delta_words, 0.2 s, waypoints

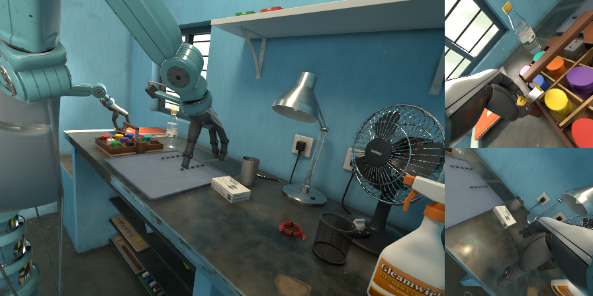R -23 171 525, 0 100 0, 61 0 80, 96, tips 15 -12 123, 21 106 124, 4 106 125. L -536 292 1263, 0 100 1, -75 1 -66, 22, tips 20 -29 124, 20 -70 125, 4 -63 123. Base. Camera 376, 3 25 97, 99 -13 0

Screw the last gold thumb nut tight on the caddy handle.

R right 0 L near 1 tipaway 0 open 13t496507500i501497500m500490501 B500500500
